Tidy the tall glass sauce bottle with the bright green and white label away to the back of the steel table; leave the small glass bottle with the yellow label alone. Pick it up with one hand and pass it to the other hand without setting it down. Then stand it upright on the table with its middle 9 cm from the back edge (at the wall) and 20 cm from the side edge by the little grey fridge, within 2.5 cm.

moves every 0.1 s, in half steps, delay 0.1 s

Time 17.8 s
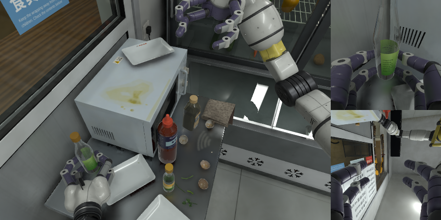C549 R526588409445511417583500445110t530432734i529568734m471567734r471433734e632652408 L420703353471536589595500531050t530539733i529463734m471461734r471539734e434668161

Lt500501500i500499500m500499500r500501500
Lt500503500i500498500m500497500r500503500
Lt500505500i500496500m500496500r500504500
Lt500515501i500484500m500485500r500516500
Lt500516501i500480500m500483500r500517500
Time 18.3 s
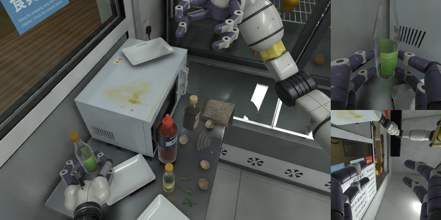C549 R526588409445511417583500445110t530432734i529568734m471567734r471433734e632652408 L420704353471536589595500531060t530544733i529458735m471457735r471543735e434668161

Lt500511501i500486500m500488500r500512500
Li500495500
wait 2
L502498496
L505496487
L508490476
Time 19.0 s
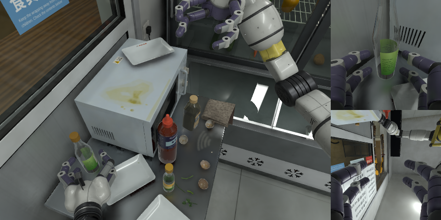C549 R526588409445511417583500445110t530432734i529568734m471567734r471433734e632652408 L420704353471536589595500531090t530558734i529442735m471443735r471557735e434668161

L511486465
L514478454e496484457
L519470444e495476447
L520454437e495468439
L522448436e496462440
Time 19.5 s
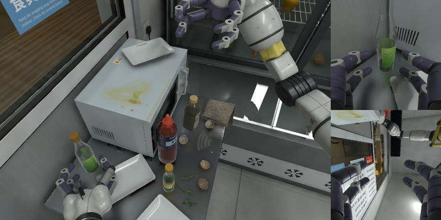C549 R526588409445511417583500444110t530432734i529568734m471567734r471433734e632652408 L423699343471536589595500531090t530558734i529442735m471443735r471557735e433666151

L520440440
L519442447
L516450455
L512460466
L506474480
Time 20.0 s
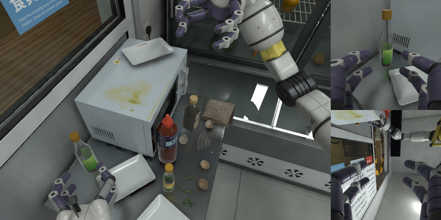C549 R526587409445511417583500444110t530432734i529568734m471567734r471433734e632652408 L428684327471536589595500531090t530558734i529442735m471443735r471557735e433658137

hold
hold
hold
hold
hold
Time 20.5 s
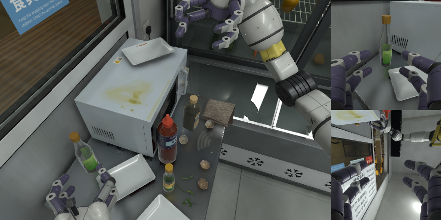C549 R526588409445511417583500445110t530432734i529568734m471567734r471433734e632652408 L429681325471536589595500531090t530558734i529442735m471443735r471557735e433656134

hold
R500500500
hold
hold
hold
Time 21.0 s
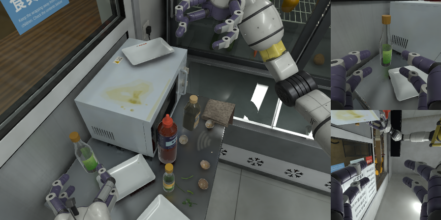C549 R526588409445511417583500445110t530432734i529568734m471567734r471433734e632652408 L429681325471536589595500531090t530558734i529442735m471443735r471557735e433656134

hold
hold
hold
hold
hold
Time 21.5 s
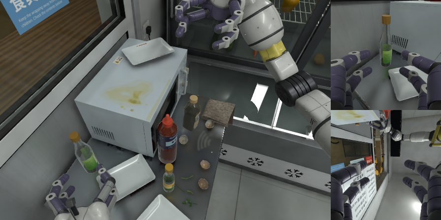C549 R526588409445511417583500445110t530432734i529568734m471567734r471433734e632652408 L429681325471536589595500531090t530558734i529442735m471443735r471557735e433656134

done
